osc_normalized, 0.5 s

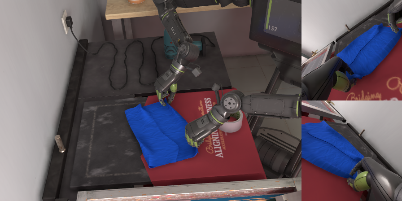R 428 -285 16, 5 3 -100, 92 -40 3, 0, tips 16 40 123, 16 57 124, 7 44 63, -10 41 57, -22 41 52. L 525 -68 17, 2 -8 -100, -81 58 -6, 0, tips 16 -38 123, 16 -57 125, 7 -45 63, -10 -43 56, -22 -42 51. Camera 1164 428 946, -50 -55 -66, -68 72 -8

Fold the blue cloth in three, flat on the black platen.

[0.014, -0.006, 0.063, 0.017, 0.033, 0.014, 1.00, 0.000, 0.008, -0.004, 0.000, 0.000, 0.000, 0.000, 0.000, 0.000, -0.001, 0.008, -0.003, -0.002, 0.006, -0.007, 0.018, -0.006, 0.075, 0.033, 0.052, 0.014, 1.00, 0.000, 0.000, 0.000, 0.000, 0.000, 0.000, 0.000, 0.000, 0.000, 0.000, 0.000, 0.000, 0.000, 0.000, 0.000]
